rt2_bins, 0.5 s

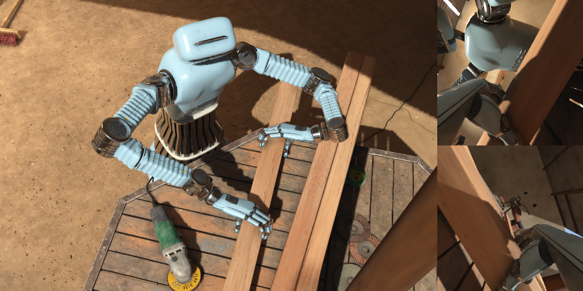R 688 -144 847, 48 -17 -86, 64 74 21, 76, tips 17 45 129, 25 136 128, 7 137 128, -11 139 123, -28 136 106. L 450 126 813, 11 -49 -86, 80 56 -22, 79, tips 17 -38 128, 25 -133 128, 7 -133 128, -11 -134 122, -27 -132 106. Camera 1103 -546 2201, -46 30 -83, 53 85 1

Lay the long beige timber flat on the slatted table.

0 161 80 101 132 141 117 111 128 128 128 128 128 128 128 128 128 128 128 128 128 128 128 172 91 116 142 129 118 106 128 128 128 128 128 128 128 128 128 128 128 128 128 128 128
